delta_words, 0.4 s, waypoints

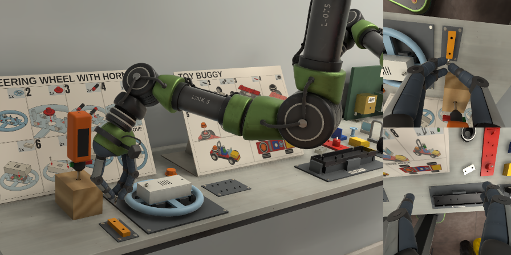R 406 331 1513, -9 99 12, 81 0 59, 126, tips 0 -75 146, 12 74 147, -12 74 147. L -132 450 1004, 3 100 3, -81 4 -58, 0, tips 0 10 146, 12 -9 148, -12 -6 146. Base. Camera 524, 2 28 96, 100 -7 0

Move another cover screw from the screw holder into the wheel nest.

R right 0 tipaway 0 L right 49 up 35 away 56 tipright 1t500497499i500505498m500500500 B500500500
